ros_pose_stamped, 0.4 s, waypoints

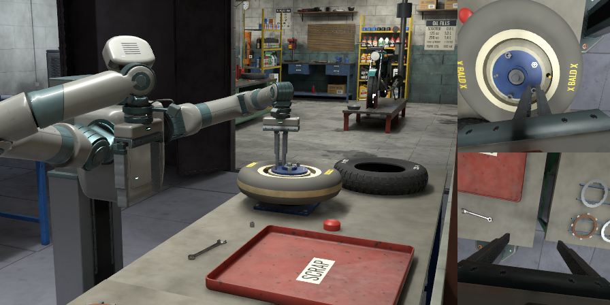R 392 -447 1011, 0 0 -100, 0 -100 0, 128. L 436 423 913, 0 0 -100, -98 -17 0, 12. Base. Camera 1064 -1474 1354, -40 90 -20, 91 40 0
right_pose: {position: {x: 0.3919, y: -0.4468, z: 1.0109}, orientation: {x: -1.000, y: 0.000, z: 0.001, w: 0.000}}
right_gripper: {position: 0.1280}
left_pose: {position: {x: 0.4361, y: 0.4230, z: 0.9129}, orientation: {x: -0.766, y: 0.643, z: 0.000, w: 0.000}}
left_gripper: {position: 0.0121}
base: {forward: 0.0000, left: 0.0000, turn_left: 0.000}

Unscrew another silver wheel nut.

right_pose: {position: {x: 0.3919, y: -0.4464, z: 1.0111}, orientation: {x: -1.000, y: 0.000, z: 0.001, w: 0.000}}
left_pose: {position: {x: 0.4371, y: 0.4238, z: 0.9132}, orientation: {x: -0.799, y: 0.601, z: 0.000, w: 0.000}}
left_gripper: {position: 0.0002}
base: {forward: -0.0001, left: 0.0002, turn_left: 0.000}
